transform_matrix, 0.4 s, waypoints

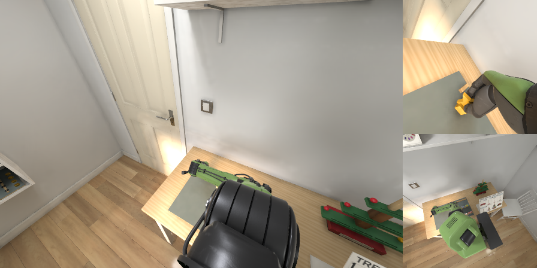R 338 -548 49, -24 -9 -97, 36 -93 0, 5, tips 15 37 124, 23 58 125, 5 56 125, -10 40 62. Base. Head -60 39. Camera 92 -75 822, 39 -68 -63, -87 -50 0
matrix: 0.903 0.357 -0.238 0.338 0.345 -0.934 -0.089 -0.548 -0.254 -0.002 -0.967 0.049; gripper: 0.005; thumb: 0.015 0.037 0.124; index: 0.023 0.058 0.125; middle: 0.005 0.056 0.125; ring: -0.010 0.040 0.062
base: 0.000 0.000 0.000
head: -1.053 0.677

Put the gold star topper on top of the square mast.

matrix: 0.904 0.356 -0.238 0.338 0.344 -0.934 -0.094 -0.548 -0.256 0.003 -0.967 0.054; gripper: 0.000; thumb: 0.017 0.056 0.117; index: 0.022 0.049 0.121; middle: 0.005 0.046 0.120; ring: -0.010 0.040 0.059
base: 0.000 0.000 -0.001
head: -1.051 0.677
